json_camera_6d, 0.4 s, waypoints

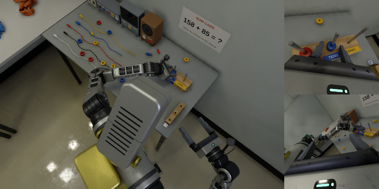R 202 124 790, -53 -75 40, 78 -23 59, 110. L 185 -142 1184, 71 -1 71, 37 85 -37, 50. Base. Camera 1092, 1 -40 -92
{"right": {"position": [0.202, 0.124, 0.790], "rotation": [0.346, -0.620, -0.704, 0.777, -0.232, 0.586], "gripper": 0.110}, "left": {"position": [0.185, -0.142, 1.184], "rotation": [0.599, -0.523, -0.606, 0.373, 0.852, -0.368], "gripper": 0.050}, "base": [0.000, 0.000, 0.000]}

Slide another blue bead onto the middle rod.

{"right": {"position": [0.202, 0.124, 0.789], "rotation": [0.346, -0.620, -0.705, 0.777, -0.232, 0.585], "gripper": 0.110}, "left": {"position": [0.033, -0.120, 1.175], "rotation": [0.597, -0.555, -0.580, 0.419, 0.832, -0.365], "gripper": 0.050}, "base": [0.000, 0.000, 0.000]}
